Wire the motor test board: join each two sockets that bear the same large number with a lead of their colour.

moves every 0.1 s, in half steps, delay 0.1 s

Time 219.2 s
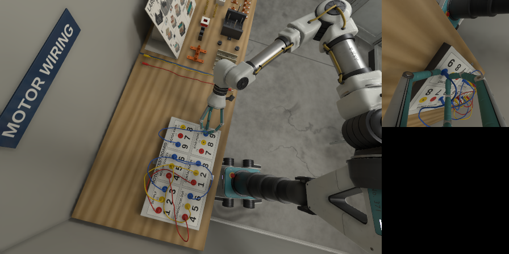C574 R543696297491579440490439421020t500480700i506513697m491513697e628603373

R496484481
hold
hold
Ri489497497m511497497
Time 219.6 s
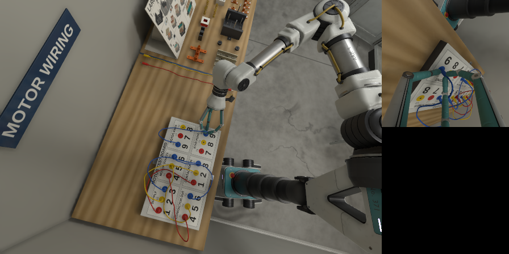C574 R542694295492580440489440421011t500480700i508503697m493503696e626603373

Ri489496497m511496497
Ri489495496m511496496
Rt500504500i507507503m492507503
Ri508509503m491509504
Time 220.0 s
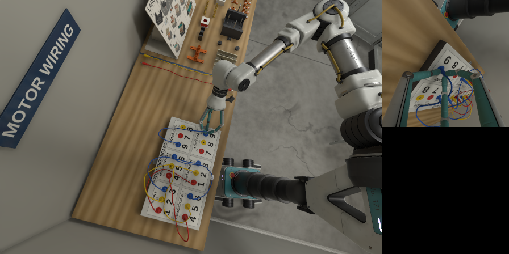C574 R542694295492580440490440421010t500480700i508501697m493501697e626603373

Ri509510503m490510504
R502496498i503503501m496503501
R503492503i500499499m501499499
R504482511i498498499
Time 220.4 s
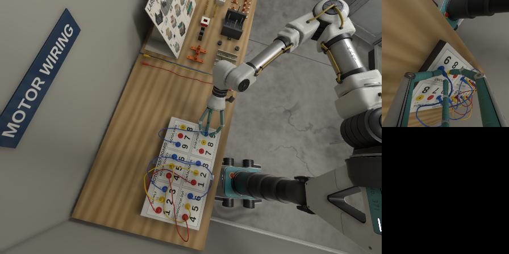C574 R542694295492580441490440421023t500484700i516510700m484510700e627603373

R504468519
R505442532
R509416543502502500500
R513394550513514499500m500499500
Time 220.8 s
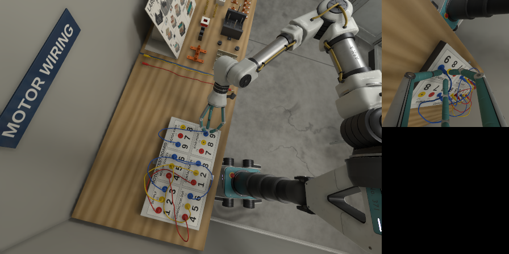C574 R543688299492580441489440421020t500484700i514509699m486509700e632601373

R521388552528530494500
R529412556541546489500
R534446559549558484500
R534480561550562478500
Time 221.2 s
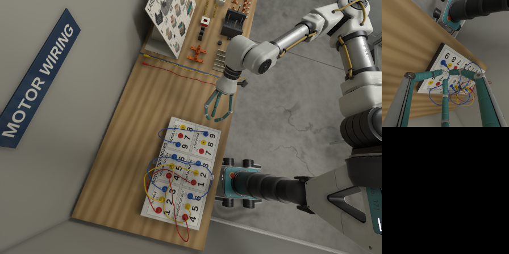C574 R546672310486589457472455415020t500484700i514509699m486508700e642598373

R530496560551564472500
R528506559548566468500
R526510557545566463500
R526514559542566458500
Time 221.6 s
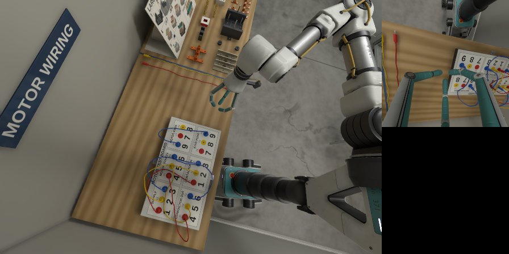C574 R552672325494600493432491427020t500484700i514509699m486508700e637598373

R523516561539564455500
R521518562533564452500
R523522562528564449500
R523526564522566446500e423498487
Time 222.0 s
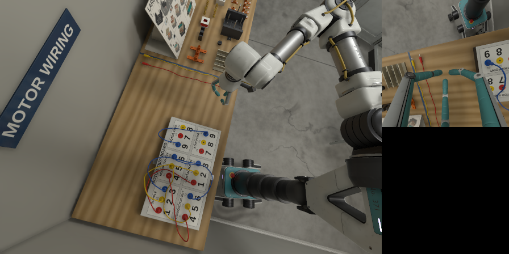C574 R557675335519598509413521455020t500484700i514509699m486508700e623601372

R522530566518566445500e424496483
R519534570513564443500
R523542571509564443500
R526558575502562445500
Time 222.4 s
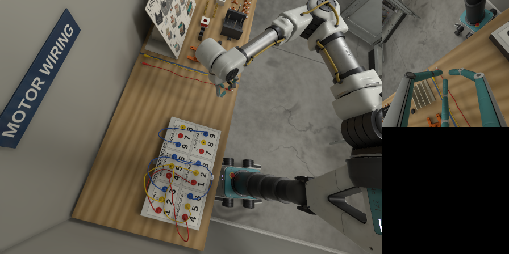C574 R564681348557582501418557497020t500484700i514509699m486508700e610601369

R528576576497556450500
R526592565496542464500
R520598548497526479500
R513584525
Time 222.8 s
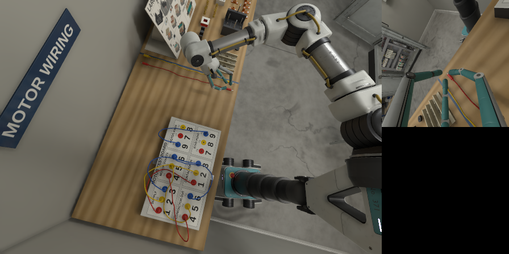C574 R569692358573566481436575515020t500484700i514509699m486508700e600609365

R507560508
R504532499
R502514498
hold
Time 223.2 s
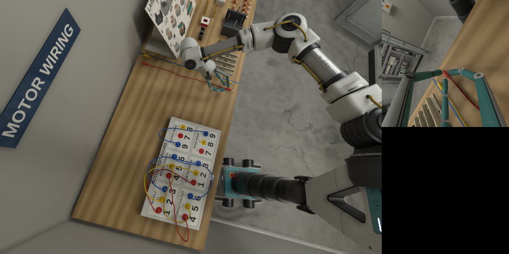C574 R570703360574564479438577517020t500484700i514509699m486508700e598613364

hold
hold
R505498497
R508502500
R514510503500498498500
